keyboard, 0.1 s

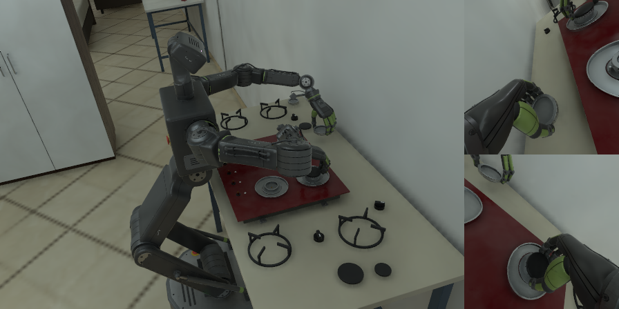R 210 900 1173, 0 100 0, 95 0 31, 58, tips 15 8 125, 21 82 126, 4 81 125, -13 74 122, -27 76 109. L 304 919 1499, 1 100 0, -58 0 82, 67, tips 15 -7 125, 21 -89 125, 4 -89 126, -13 -83 122, -27 -85 109. Base. Camera 983, -6 56 83, 99 11 0

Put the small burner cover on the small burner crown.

R> d3 r7 s8 z15 thumb 0 -5 0 index 0 7 0 middle 0 7 0 ring 0 13 0 little 0 12 -1 L> a23 r10 s10 e3 x15
